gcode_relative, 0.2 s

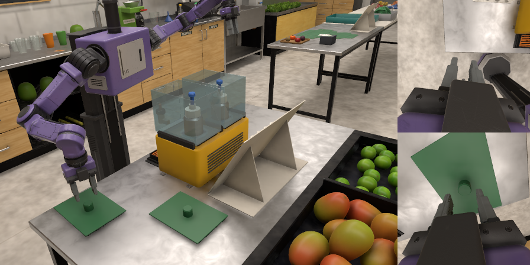R 308 -594 72, 1 1 -100, -52 -86 -1, 48. L 474 428 427, 27 -12 -96, -40 -92 0, 26. Base. Camera 1039 -1212 718, -39 80 -45, 91 42 -4

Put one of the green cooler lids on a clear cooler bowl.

T1 G91 G1 X-0.5 Y0.5 Z-20.9 A-0.4 B0.2 C-0.1 S48.3
